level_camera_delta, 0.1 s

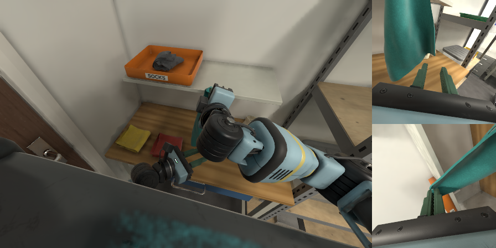R 82 270 379, 9 20 98, -30 94 -17, 3. L 55 470 286, 85 20 48, 49 1 -87, 30. Base. Head 15 47. Camera 1443, 0 73 68, 100 0 0

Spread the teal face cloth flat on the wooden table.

R500500500500500500501 L507499505500499499500 B500500500
